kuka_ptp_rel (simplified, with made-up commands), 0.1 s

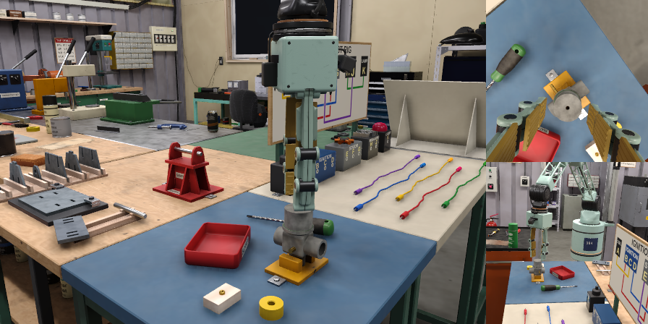R joints 32 49 78 0 53 -167, 814 -491 147, 0 0 -100, -71 -70 0, 67. Torso joints 163. Camera 272 -836 359, 73 63 -25, 65 -76 -1

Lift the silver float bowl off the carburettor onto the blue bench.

PTP_REL {A1 0.06, A2 0.53, A3 0.24, A4 0.01, A5 -0.74, A6 -0.06}
